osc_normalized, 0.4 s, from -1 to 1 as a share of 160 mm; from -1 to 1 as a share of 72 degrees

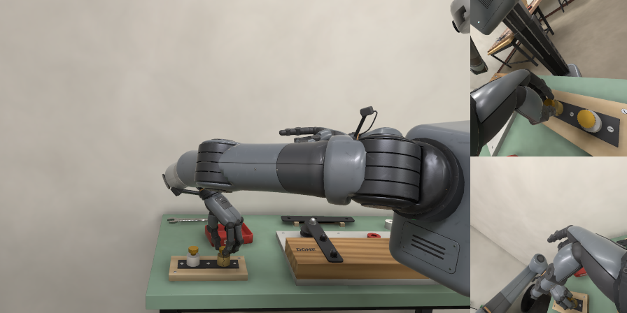R 483 67 356, 37 92 -16, 93 -37 0, 71, tips 17 -13 122, 29 105 124, 6 44 75, -13 40 67. L 556 209 69, 2 0 -100, 94 35 1, 15, tips 15 -32 122, 25 -61 123, 6 -65 124, -13 -41 58. Base. Camera -294 729 571, 82 -52 -25, -53 -85 5

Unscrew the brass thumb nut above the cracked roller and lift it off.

[0.000, 0.000, 0.000, 0.000, 0.000, 0.000, -0.48, 0.000, 0.000, 0.000, 0.000, 0.000, 0.000, 0.000, 0.000, 0.000, 0.000, 0.000, 0.000, 0.001, -0.004, 0.002, -0.009, -0.001, 0.269, 0.99, 0.000, 0.000, 0.000, -0.001, -0.006, 0.005, 0.000, 0.000, 0.000, -0.001, -0.006, -0.007, -0.001, 0.000, 0.001]
